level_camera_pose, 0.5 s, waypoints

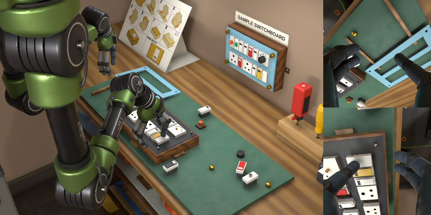R -79 910 1089, 0 100 0, -84 0 -54, 56, tips 0 -37 146, 12 36 146, -12 36 146. L -244 840 1435, 0 100 0, 23 0 97, 56, tips 0 37 146, 12 -36 146, -12 -36 147. Base. Camera 1006, -3 59 81, 100 6 0
R480727522500600500416500446056t500500500i500500500m500500500 L439710609500600500523500597056t500500500i500500500m500500500 B500500500

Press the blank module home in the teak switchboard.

R479732521500600500416500446056i500501500m500501500
